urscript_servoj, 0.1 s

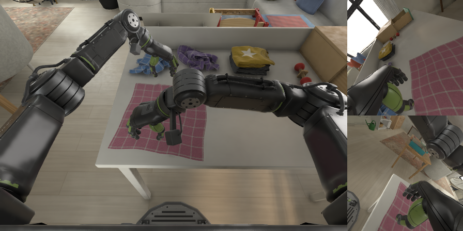R joints 73 22 -79 118 70 -64 12, 334 77 946, 0 1 -100, 13 99 1, 50, tips 15 14 124, 22 80 126, 4 79 126, -13 80 121, -28 82 109. L joints 76 11 -61 44 91 -75 -55, 621 39 941, 0 0 -100, -17 99 0, 51, tips 14 -14 124, 21 -79 126, 4 -79 125, -13 -80 122, -28 -82 109. Torso joints 416. Base. Head 0 54. Camera 97 0 1376, 59 0 -81, 0 -100 0
servoj([1.2707, 0.3863, -1.3831, 2.0637, 1.2241, -1.1145, 0.2061]) # right
rq_move(122) # right
set_thumb([0.015, 0.014, 0.124]) # right
set_index([0.022, 0.080, 0.126]) # right
set_middle([0.004, 0.079, 0.126]) # right
set_ring([-0.013, 0.080, 0.121]) # right
set_little([-0.028, 0.082, 0.109]) # right
servoj([1.3326, 0.1920, -1.0641, 0.7656, 1.5892, -1.3129, -0.9592]) # left
rq_move(120) # left
set_thumb([0.014, -0.014, 0.124]) # left
set_index([0.021, -0.079, 0.126]) # left
set_middle([0.004, -0.079, 0.125]) # left
set_ring([-0.013, -0.080, 0.122]) # left
set_little([-0.028, -0.082, 0.109]) # left
set_torso([0.416])
set_base([0.000, 0.000, 0.0000])
set_head([-0.0005, 0.9415])

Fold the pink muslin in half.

servoj([1.2175, 0.4213, -1.4144, 2.0679, 1.1759, -1.0773, 0.1765]) # right
set_thumb([0.015, 0.015, 0.124]) # right
set_middle([0.004, 0.080, 0.126]) # right
servoj([1.2962, 0.1588, -1.0673, 0.7337, 1.5694, -1.2697, -0.9817]) # left
set_thumb([0.015, -0.015, 0.124]) # left
set_index([0.022, -0.080, 0.126]) # left
set_middle([0.003, -0.080, 0.125]) # left
set_little([-0.027, -0.082, 0.110]) # left
set_base([0.000, 0.000, 0.0001])
